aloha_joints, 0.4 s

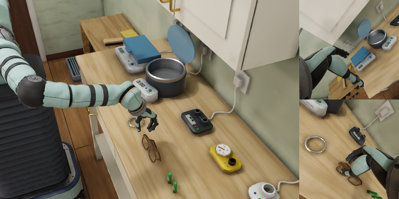R joints 32 90 -42 83 107 -55 17, 466 -543 74, -19 0 -98, 98 0 -19, 27, tips 12 20 105, 18 60 106, 3 59 105. L joints 141 47 -88 105 130 -98 118, 405 -13 420, 0 0 -100, -100 0 0, 81, tips 13 10 103, 18 -89 104, 3 -89 105. Torso joints 269. Camera 161 -1309 900, 30 71 -64, 92 -39 0
[2.460, 0.814, -1.532, 1.832, 2.276, -1.712, 2.053, 1.00, 0.013, 0.010, 0.103, 0.018, -0.089, 0.104, 0.003, -0.089, 0.105, 0.558, 1.570, -0.726, 1.451, 1.867, -0.961, 0.290, 0.34, 0.012, 0.020, 0.105, 0.018, 0.060, 0.106, 0.003, 0.059, 0.105, 0.269]

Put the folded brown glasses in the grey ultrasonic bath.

[2.460, 0.813, -1.532, 1.830, 2.276, -1.713, 2.052, 1.00, 0.013, 0.010, 0.103, 0.018, -0.089, 0.104, 0.003, -0.089, 0.105, 0.555, 1.544, -0.729, 1.426, 1.857, -0.953, 0.274, 0.34, 0.012, 0.019, 0.105, 0.018, 0.060, 0.106, 0.003, 0.060, 0.106, 0.269]
